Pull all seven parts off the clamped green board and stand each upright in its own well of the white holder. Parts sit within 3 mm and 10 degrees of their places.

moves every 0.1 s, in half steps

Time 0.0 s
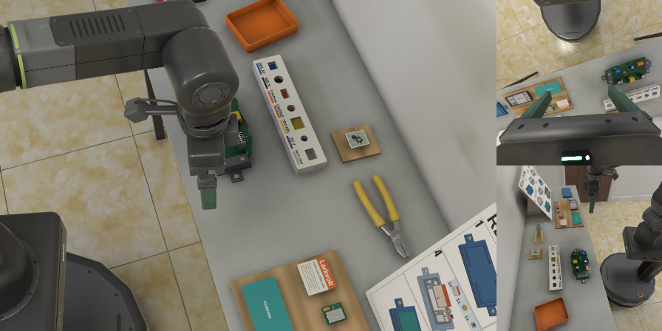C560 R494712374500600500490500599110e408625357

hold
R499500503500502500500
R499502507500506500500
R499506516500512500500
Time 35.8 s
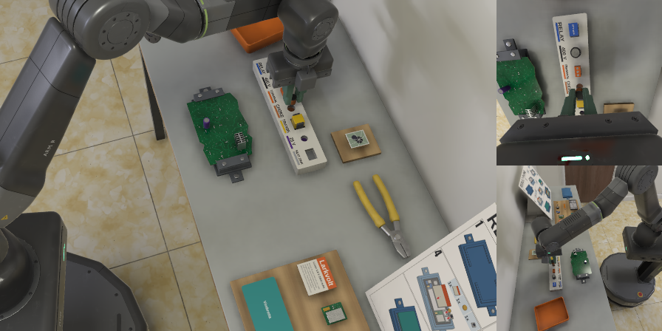C560 R532759440497600499595503532013e460658402

R499506498
R499512498
R497516499
R496516497
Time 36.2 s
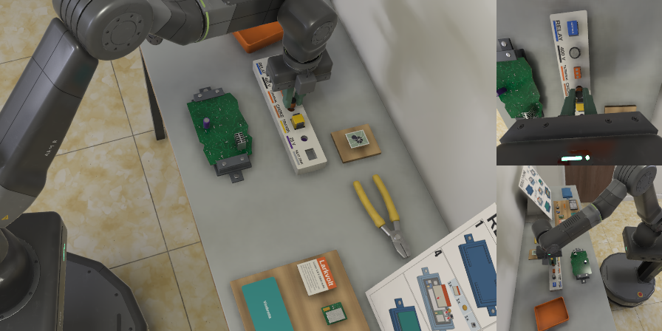C560 R532762440497600499595503532013e461659403

R498516496
R499512498
R499508498
R497506499
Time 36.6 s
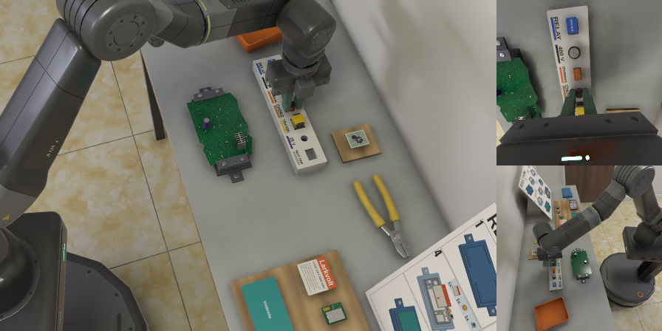C560 R532764440497600499595503532013e462660404

hold
R499500498
hold
hold
R499498498500500500510
R499498498500500500508
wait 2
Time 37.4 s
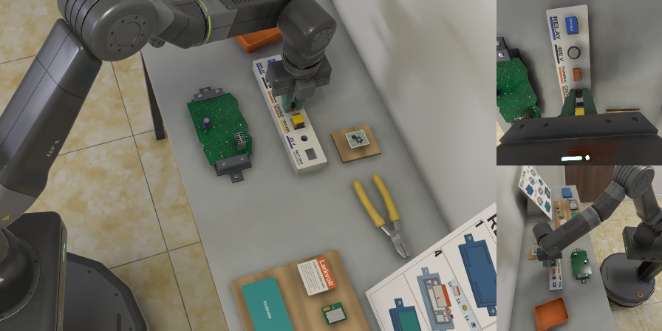C560 R532765440496600499595504532020e462661404

hold
hold
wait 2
R499492498500500496500
R499482498501500493500
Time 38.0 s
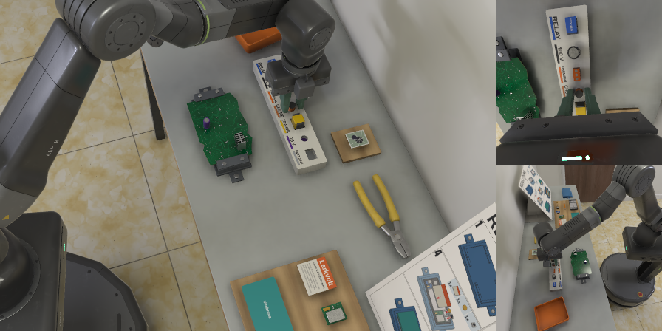C560 R532764440498600499595502532021e461660404

R495470498502500495500
R487464495
R471468490
R454478487
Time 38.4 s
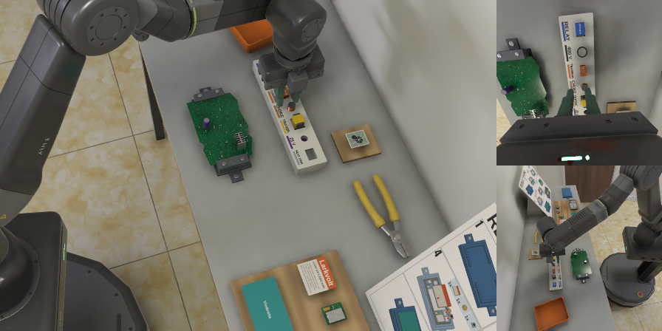C560 R528758439500600500595500532021e457655401

R436488482
R425496479
R420498477
R418498478
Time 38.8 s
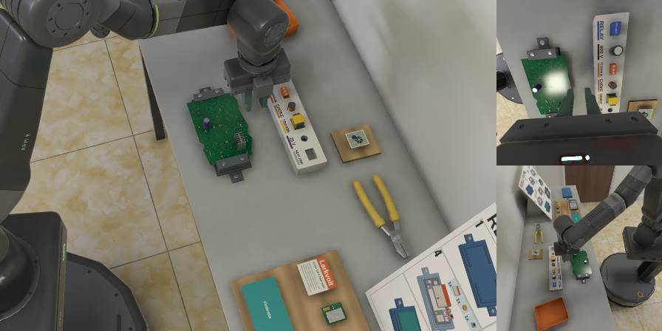C560 R512757434500600500595500532021e447646397

R418498478
R420498477
R428498480
R440500482
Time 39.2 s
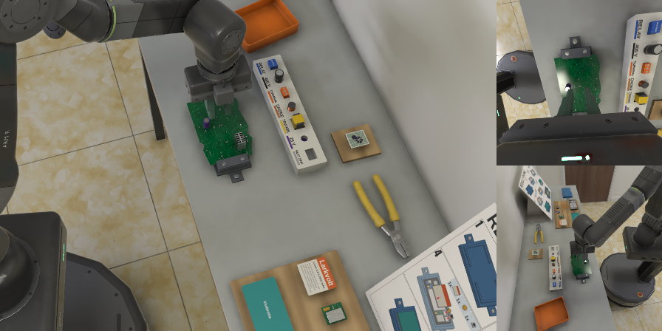C560 R495757430500600500595500532021e436639392

R459506489
R477510494
R489522496
R496528497
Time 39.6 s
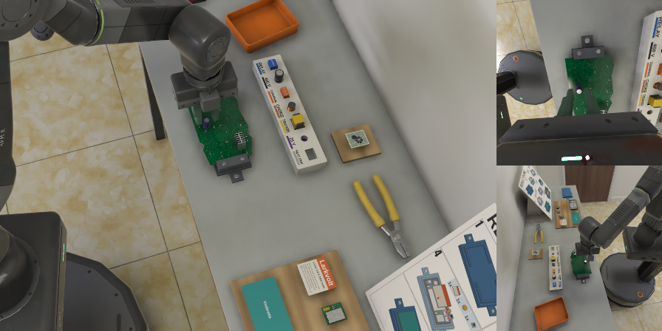C560 R491761428500600500595500532021e434638392

R499524498
R499516498
hold
hold
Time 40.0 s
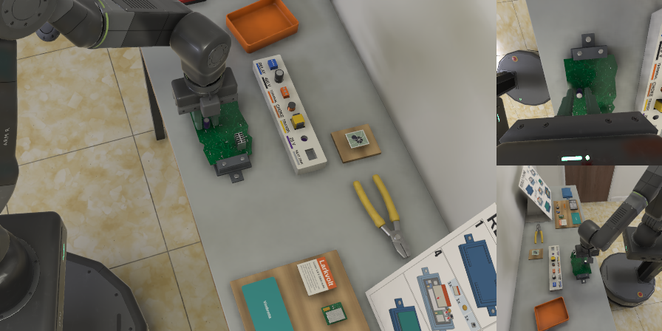C560 R491764428500600500595500532021e436639393

hold
R499498498500500500479
hold
hold
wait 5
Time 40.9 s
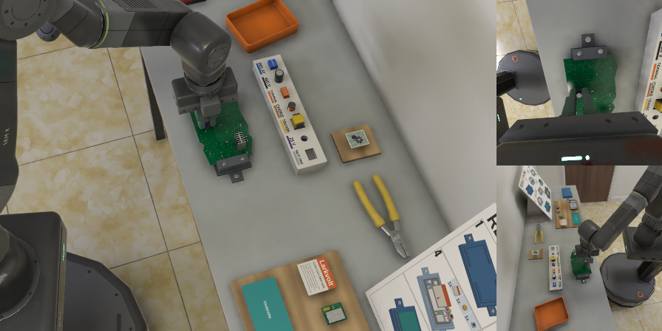C560 R491764428500600500595500532011e436639394

R499494498500500504500
R499490498498500510500
R499478498496500511500
R501470497497500508500
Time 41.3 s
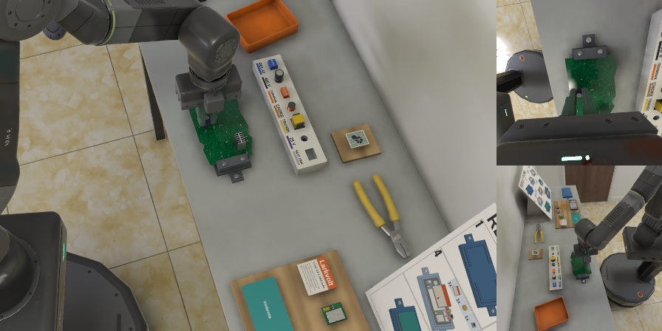C560 R491761429494600498595507532011e437640393

R507470496500500500500
R518470496502500495500
R534478492502500495500
R553486490502500495500
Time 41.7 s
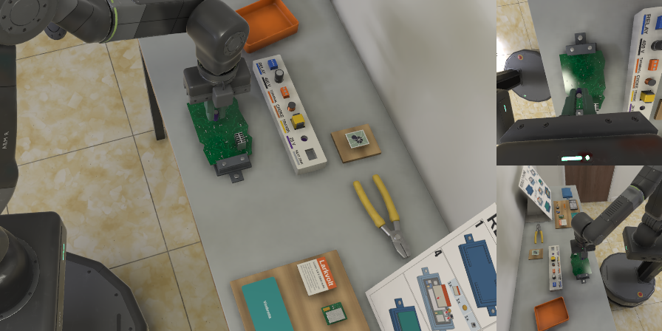C560 R497756428496600499595504532011e437639391

R573494489502500495500
R582498486
R586500485501500497500
R586500485
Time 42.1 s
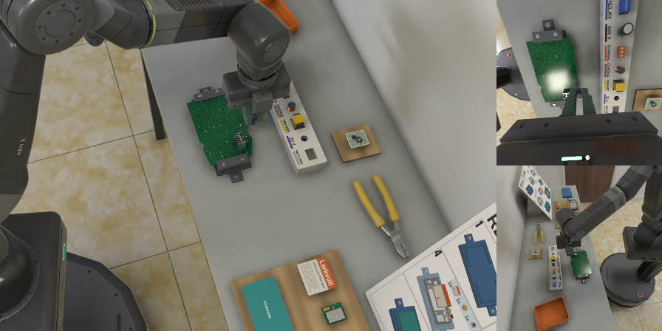C560 R515755425498600500595502532011e446644392

R587502486
R585506487
R574508488
R559510489
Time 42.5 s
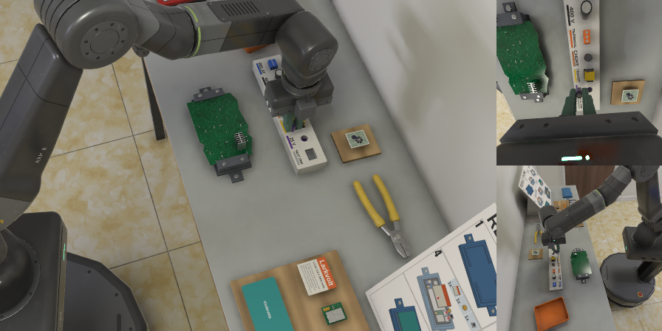C560 R533757423498600500595502532011e458652393

R540506491
R524504495
R510500497
hold
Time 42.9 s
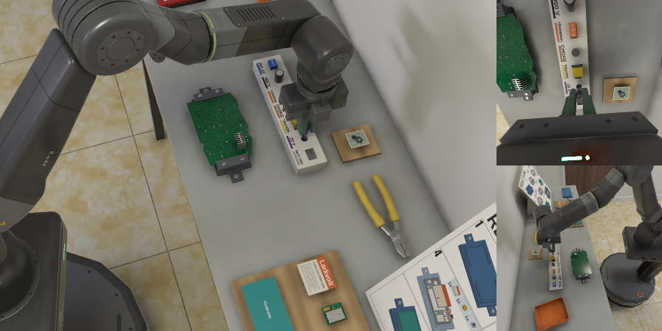C560 R538758422498600500595502532011e462655394

hold
hold
R496506497
R496512497
R499516498
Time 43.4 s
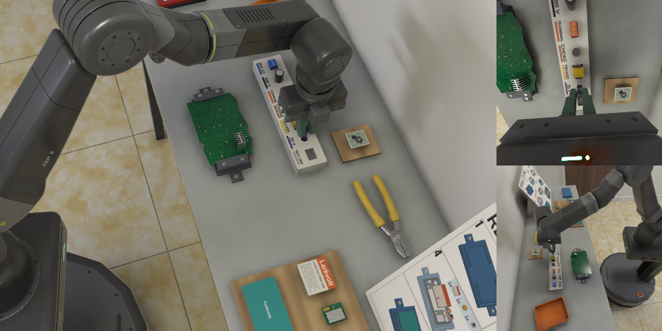C560 R538760422498600500595502532011e463656394

R499518498
R499518498
R499514498
R497508499
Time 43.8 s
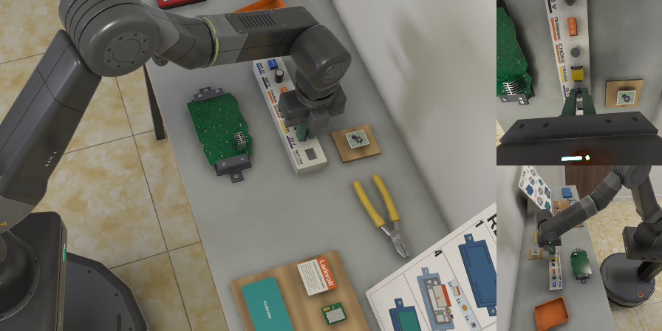C560 R538764422498600500595502532011e464657395

R497506499
hold
R499500498
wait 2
R499498498500500500514
hold
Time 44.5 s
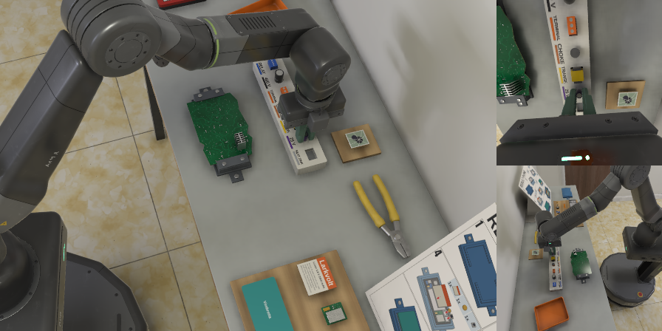C560 R538765422498600500595502532011e465658395

hold
hold
hold
hold
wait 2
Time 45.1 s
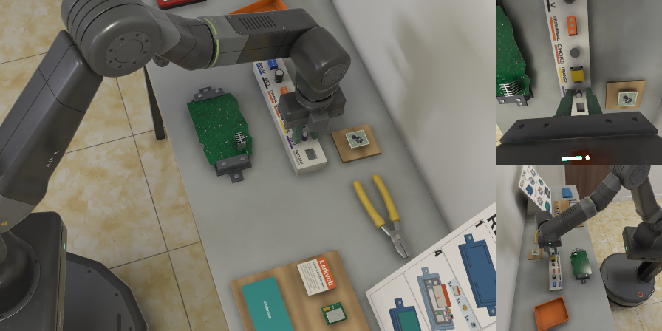C560 R538765422498600500595502532025e465658395

R497488499501500497500
R496474497
R488460497501500497500
R478456495
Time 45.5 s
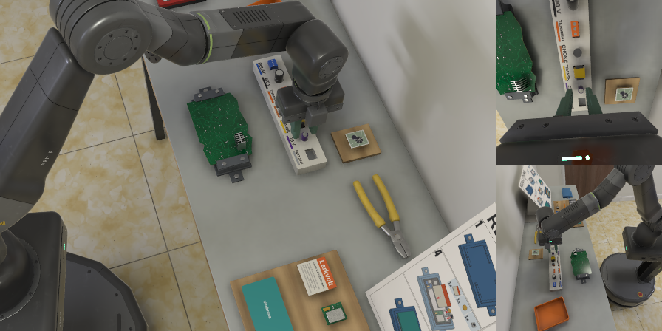C560 R537760422500600500595500532025e462655394

R463468493
R450484493
R438494492
R431498491
